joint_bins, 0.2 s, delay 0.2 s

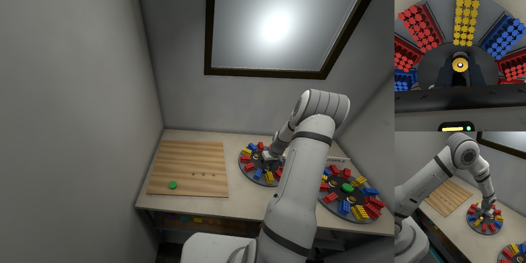R joints 21 48 102 0 31 147, 564 -193 57, 0 0 -100, -20 98 0, 24. Torso joints 589. Base. Camera 6 158 807, 73 8 -67, 10 -99 0

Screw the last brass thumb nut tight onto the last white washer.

128 128 128 128 128 129 91 128 128 128 128
